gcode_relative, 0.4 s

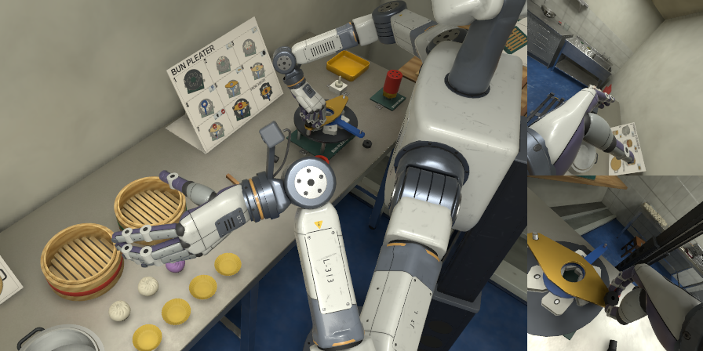R 400 -384 134, 0 0 -100, -98 21 0, 24, tips 15 26 124, 24 65 126, 6 65 125, -10 40 66, -22 39 60. L 438 474 667, 98 -4 -22, -3 -100 4, 96, tips 15 12 123, 21 -106 124, 4 -106 125, -13 -107 122, -28 -104 102. Base. Camera 158 839 1220, 20 -64 -74, -94 -35 4

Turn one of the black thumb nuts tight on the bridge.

T1 G91 G1 X0.5 Y0.1 Z-0.6 A0.4 B-0.3 C-28.9 S7.3
T1 M100 (thumb) -0.1 3.9 -1.1
T1 M100 (index) -0.3 -3.0 -1.5
T1 M100 (middle) 0.0 -2.6 -1.5
T1 M100 (ring) 0.0 -0.1 -5.3
T1 M100 (little) 1.0 1.0 -4.5
